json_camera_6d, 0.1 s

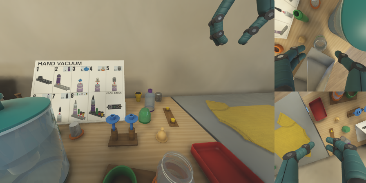R 248 -139 240, 0 93 36, -96 -10 25, 30, tips 0 -24 145, 12 23 147, -12 23 147. L -356 50 181, -1 93 36, 55 30 -78, 79, tips 0 49 145, 12 -48 147, -12 -48 147. Base. Head -5 21. Camera 1063, 0 -94 -35
{"right": {"position": [0.248, -0.139, 0.240], "rotation": [-0.271, 0.346, -0.898, -0.963, -0.097, 0.253], "gripper": 0.030, "thumb": [0.000, -0.024, 0.145], "index": [0.012, 0.023, 0.147], "middle": [-0.012, 0.023, 0.147]}, "left": {"position": [-0.356, 0.050, 0.181], "rotation": [0.835, -0.184, 0.519, 0.550, 0.304, -0.777], "gripper": 0.079, "thumb": [0.000, 0.049, 0.145], "index": [0.012, -0.048, 0.147], "middle": [-0.012, -0.048, 0.147]}, "base": [0.000, 0.000, 0.000], "head": [-0.096, 0.362]}

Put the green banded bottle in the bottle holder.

{"right": {"position": [0.248, -0.139, 0.240], "rotation": [-0.271, 0.346, -0.898, -0.962, -0.097, 0.253], "gripper": 0.030, "thumb": [0.000, -0.024, 0.146], "index": [0.012, 0.023, 0.147], "middle": [-0.012, 0.023, 0.147]}, "left": {"position": [-0.355, 0.072, 0.190], "rotation": [0.798, -0.203, 0.567, 0.602, 0.292, -0.743], "gripper": 0.079, "thumb": [0.000, 0.049, 0.145], "index": [0.012, -0.048, 0.146], "middle": [-0.012, -0.048, 0.147]}, "base": [0.000, 0.000, 0.000], "head": [-0.095, 0.361]}
